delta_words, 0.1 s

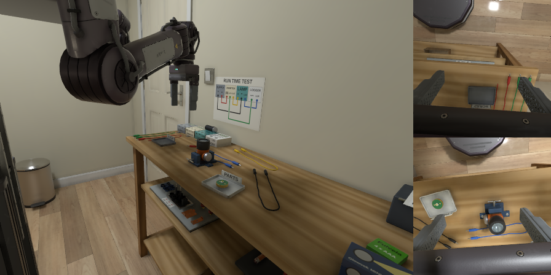R -73 78 672, 0 100 0, -59 0 81, 110. L -354 76 878, 0 100 0, -59 0 81, 110. Base. Camera 1117, 1 27 96, 100 -4 0

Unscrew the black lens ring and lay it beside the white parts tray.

R right 0 tipaway 0 L right 0 tipaway 0 B526539504
